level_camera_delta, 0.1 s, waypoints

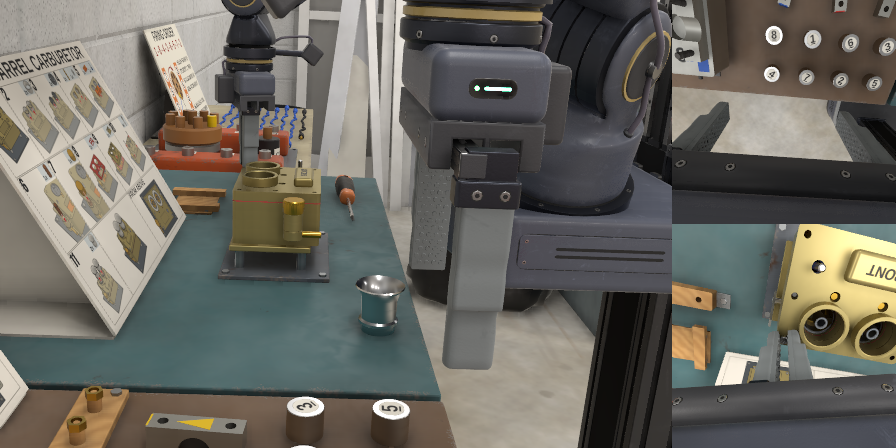R -112 225 1025, 0 100 0, 31 0 -95, 8. L 62 139 351, 0 100 0, -3 0 100, 110. Base. Camera 1128, 1 30 96, 100 -5 0

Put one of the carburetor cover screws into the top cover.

R500501500500498501510 L500500500500500500500 B500500500
